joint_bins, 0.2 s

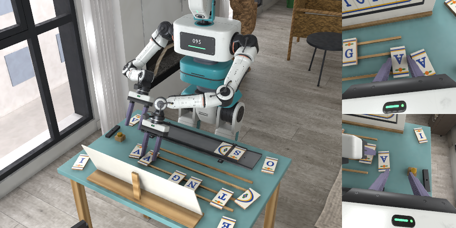R joints 33 33 -47 117 21 -91 53, 518 -163 86, 56 0 -83, 0 -100 0, 70. L joints 60 4 -73 65 33 -73 59, 623 2 26, 47 -1 -88, -2 -100 0, 54. Torso joints 398. Base. Camera 1787 922 1168, -71 -47 -52, -54 84 -4

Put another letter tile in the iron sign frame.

128 128 128 128 128 128 128 140 130 129 129 131 129 125 128 90 128 128 128 128
